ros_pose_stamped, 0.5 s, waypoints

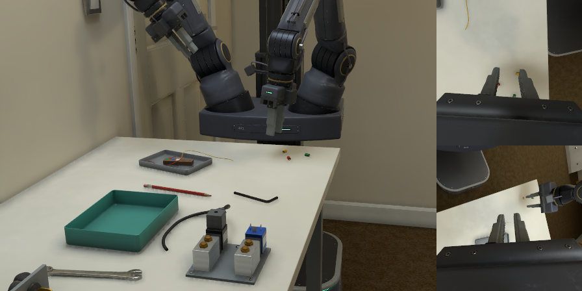R 427 -162 1049, -15 59 -80, 29 80 53, 16. L 470 72 848, 1 -12 -99, -95 32 -5, 34. Camera 1965 296 1249, -93 -24 -28, -24 97 -3
right_pose: {position: {x: 0.4271, y: -0.1618, z: 1.0495}, orientation: {x: -0.115, y: -0.941, z: -0.297, w: 0.117}}
right_gripper: {position: 0.0157}
left_pose: {position: {x: 0.4697, y: 0.0720, z: 0.8484}, orientation: {x: 0.582, y: -0.811, z: 0.052, w: 0.032}}
left_gripper: {position: 0.0337}

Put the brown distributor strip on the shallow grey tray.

right_pose: {position: {x: 0.4271, y: -0.1618, z: 1.0494}, orientation: {x: -0.114, y: -0.941, z: -0.297, w: 0.118}}
left_pose: {position: {x: 0.4403, y: 0.1062, z: 0.8076}, orientation: {x: 0.559, y: -0.829, z: 0.011, w: -0.008}}
